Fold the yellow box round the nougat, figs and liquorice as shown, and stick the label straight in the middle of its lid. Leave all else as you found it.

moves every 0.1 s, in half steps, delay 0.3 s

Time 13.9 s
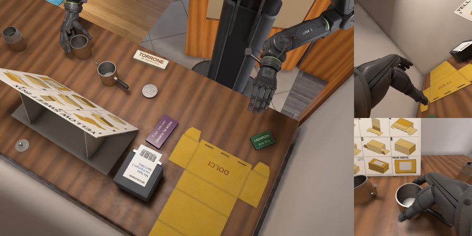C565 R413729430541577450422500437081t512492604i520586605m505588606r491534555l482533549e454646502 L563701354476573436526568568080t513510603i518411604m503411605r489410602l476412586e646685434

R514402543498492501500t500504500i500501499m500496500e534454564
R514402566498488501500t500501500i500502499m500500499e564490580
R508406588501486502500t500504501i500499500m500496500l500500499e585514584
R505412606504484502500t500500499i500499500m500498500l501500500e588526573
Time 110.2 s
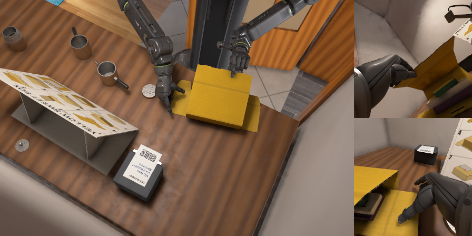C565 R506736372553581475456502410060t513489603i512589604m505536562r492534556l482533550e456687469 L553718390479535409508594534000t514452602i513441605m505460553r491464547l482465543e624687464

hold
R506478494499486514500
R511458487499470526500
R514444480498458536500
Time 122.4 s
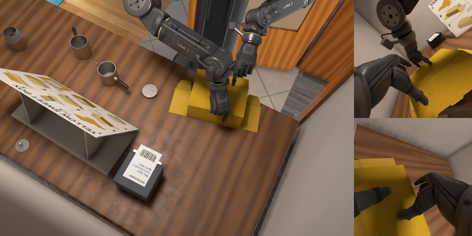C565 R541725362493598521531522408052t514495604i512583605m505536562r492534556l482533550e478668422 L556715387486590459529544585061t513511603i513411604m505463562r491466555l482467550e632682466

R498502497503494501500t501520498i501481501m500500497 L499514491
R498500497503494501500t501519497i501482499r500500497l501500498 L499514491
R498500497503494501500t501512498m500500497l501500498 L500514493
R498502497503494501500t500501500i500501500r500500498 L502514492
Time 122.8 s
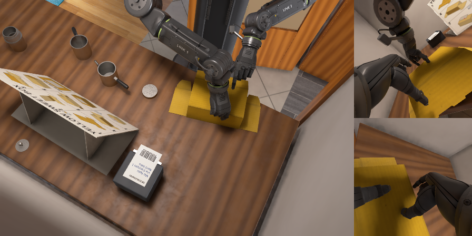C565 R541726362491597523535524409030t513510603i513568605m505537560r492534554l482533549e479667421 L556718385486590459529544585061t513511603i513411604m505463562r491466555l482467550e631683465

R498502497503494501500t499491501i499510501m500500497r500500498l500500498 L500512493
Rt499490501r500500498 L500508496
Rt499494501i500505501r500501498l500501499 L499504498
Rt500499500i501500500
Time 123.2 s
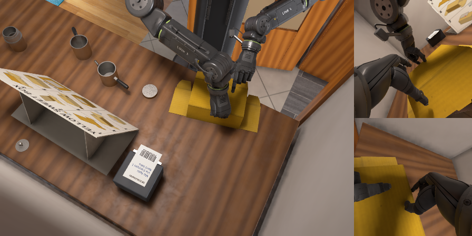C565 R541726361490597524538526411021t514516602i513564605m505537557r492534552l483533546e480666420 L556720383486590459529544585061t513511603i513411604m505463562r491466555l482467550e631683464

Rt500502500i501497500
Rt500504500i500496500l500501499
Rt500505500i500496500m500501499
Rt500505499i500496499r500501499
Rt500506499i500496499
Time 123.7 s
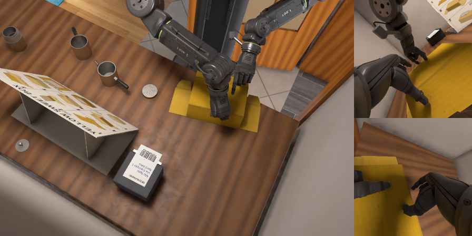C565 R541726360490596525538527412028t513511602i514567606m505537556r492535550l482534545e480666420 L556721383486590459529544585061t513511603i513411604m505463562r491466555l482467550e630683464

Rt500506499i500496499m500500499r499501499l500500499 L498498504
Rt500506500i500496500r499500499
Rm500500499r500500498
Ri500498500m500500499
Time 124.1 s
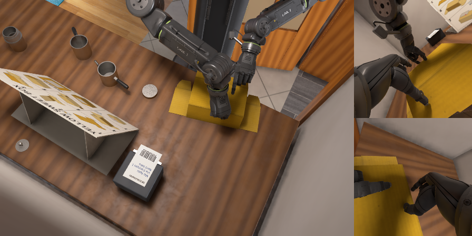C565 R541726360490596525538527412022t513515602i513562605m505538555r492536549l482535544e480666420 L556721383486590459529544585061t513511603i513411604m505463562r491466555l482467550e630683464

Rr500501499l500501499
Rm500500499
Rt500504499
L502500503508500498500
